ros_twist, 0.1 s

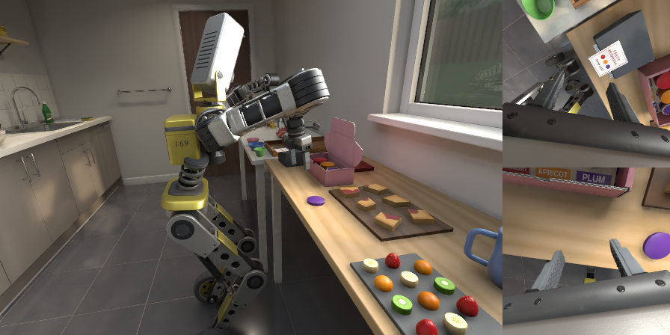R 368 -78 92, 15 6 -99, 34 -94 -1, 70. L 330 229 202, 0 0 -100, 76 -65 0, 66. Base. Camera 59 -967 405, 12 94 -33, 99 -15 -5

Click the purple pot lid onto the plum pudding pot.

right_twist: {linear: {x: -0.021, y: -0.210, z: -0.009}, angular: {x: -0.08, y: -0.02, z: -1.52}}
right_gripper: {position: 0.070}
left_twist: {linear: {x: 0.000, y: 0.000, z: 0.000}, angular: {x: 0.00, y: 0.00, z: 0.00}}
left_gripper: {position: 0.066}
cmd_vel: {linear: {x: 0.000, y: 0.000}, angular: {z: 0.00}}
